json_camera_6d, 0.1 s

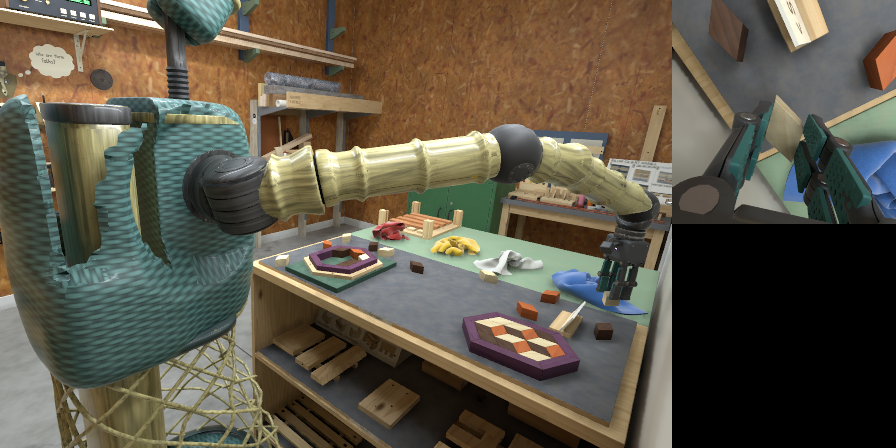R 749 177 1004, -6 96 27, -4 -27 96, 34. Base. Camera 508, 4 -96 -27
{"arm": {"position": [0.749, 0.177, 1.004], "rotation": [-0.998, -0.042, -0.055, -0.041, -0.274, 0.961], "gripper": 0.034}, "base": [0.000, 0.000, 0.000]}

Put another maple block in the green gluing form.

{"arm": {"position": [0.742, 0.169, 1.003], "rotation": [-0.997, -0.041, -0.059, -0.046, -0.275, 0.960], "gripper": 0.028}, "base": [0.000, 0.000, 0.000]}
